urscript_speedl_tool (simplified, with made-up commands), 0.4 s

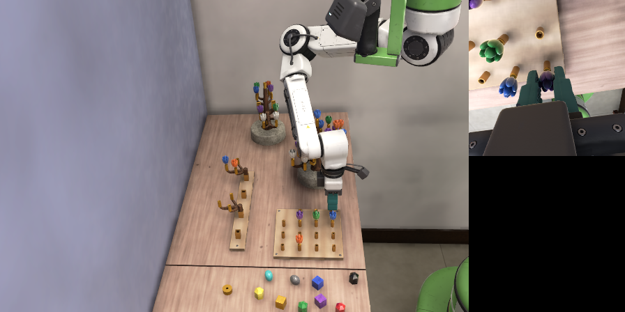R 196 1085 1165, 0 100 0, 11 0 99, 20. Base. Camera 1149, -6 60 80, 100 10 0

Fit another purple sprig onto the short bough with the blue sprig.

speedl(in_tool([0.021, 0.004, -0.115, 0.00, 0.00, 0.00]), a=5)
rq_move(255)
set_base([0.000, 0.000, 0.000])
